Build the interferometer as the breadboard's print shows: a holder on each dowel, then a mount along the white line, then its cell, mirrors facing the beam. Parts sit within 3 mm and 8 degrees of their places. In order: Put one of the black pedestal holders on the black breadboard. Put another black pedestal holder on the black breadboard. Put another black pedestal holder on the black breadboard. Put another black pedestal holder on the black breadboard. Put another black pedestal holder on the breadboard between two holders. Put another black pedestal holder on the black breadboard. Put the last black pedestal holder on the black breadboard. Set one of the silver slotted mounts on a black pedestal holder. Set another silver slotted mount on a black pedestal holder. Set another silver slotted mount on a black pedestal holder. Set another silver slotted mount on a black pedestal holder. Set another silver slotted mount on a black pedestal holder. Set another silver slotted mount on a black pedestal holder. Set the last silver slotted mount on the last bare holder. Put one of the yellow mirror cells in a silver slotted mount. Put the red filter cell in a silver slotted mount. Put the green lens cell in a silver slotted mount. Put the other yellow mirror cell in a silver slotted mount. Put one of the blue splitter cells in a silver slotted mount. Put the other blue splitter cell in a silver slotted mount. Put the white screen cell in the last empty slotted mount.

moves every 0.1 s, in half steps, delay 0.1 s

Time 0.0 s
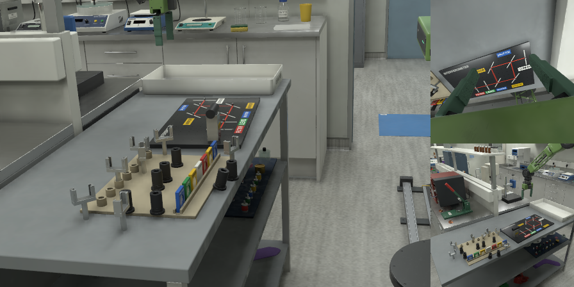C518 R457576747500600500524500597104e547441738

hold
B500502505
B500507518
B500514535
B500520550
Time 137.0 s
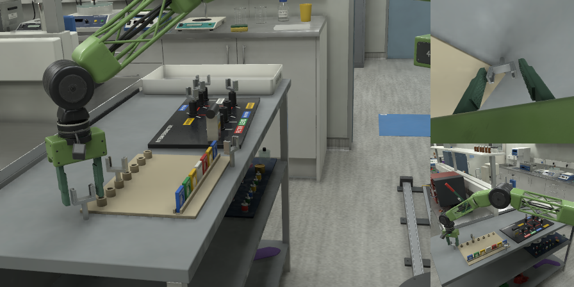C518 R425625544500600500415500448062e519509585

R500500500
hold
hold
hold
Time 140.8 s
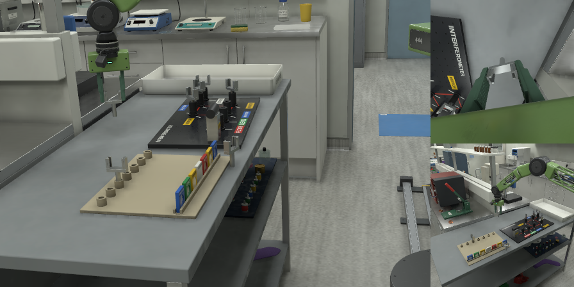C518 R422606675499600500401499483047e522479683

R605494529500514498500
R607496526500514498500
R605498529502514498500
R603500529502512498500
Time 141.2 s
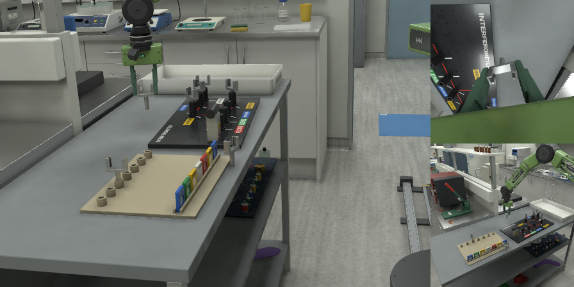C518 R448604681499600500400499495047e531460687

R605500529500512498500
R606500531500514498500
R603500529500514498500
R601500527500512498500
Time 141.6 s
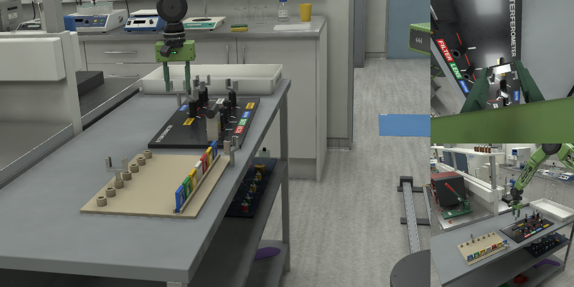C518 R471604688500600500400500505047e539446691

R597502526500512500500
R584504524500510500500
R570504520500508498500
R551508515502508498500
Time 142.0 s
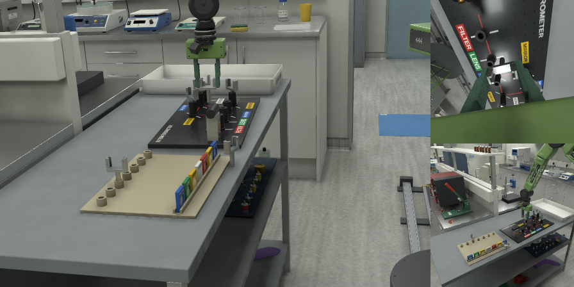C518 R492604693499600500401499514047e545438694

R534508509
R517504504500502500500
hold
hold
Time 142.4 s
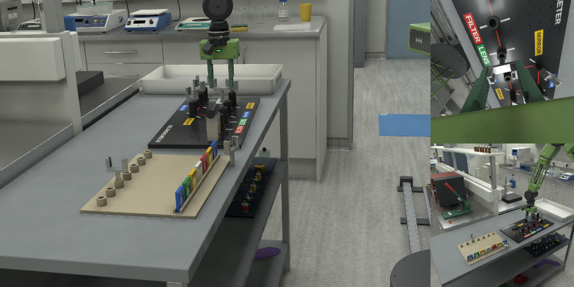C518 R501606695500600500402500518047e546436696

hold
R500500500
hold
R500500498
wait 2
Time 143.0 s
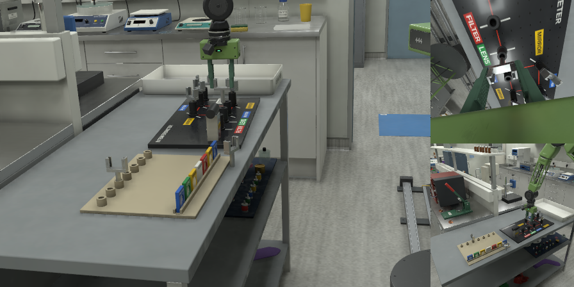C518 R501606695500600500402500518047e546436696

hold
R500510500
R500520500
R500522500
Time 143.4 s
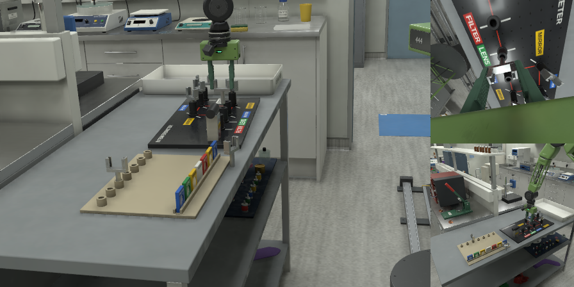C518 R501607695500600500402500518047e545437696

R500518500
R502520500
R500524500
R500524500
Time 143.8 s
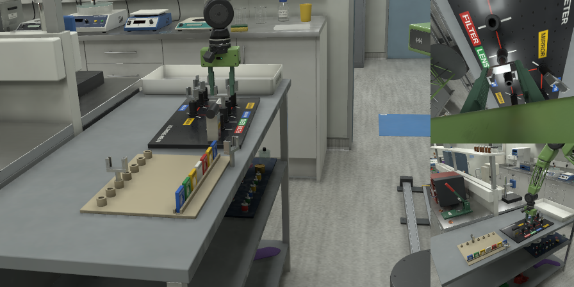C518 R501612695500600500402500518047e543440695

R500522500
R500520500
R500516500
hold
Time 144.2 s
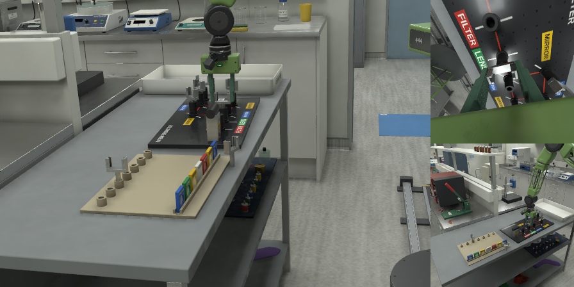C518 R501617695500600500402500518047e540444695

hold
R500500500500500500515
hold
R500500500
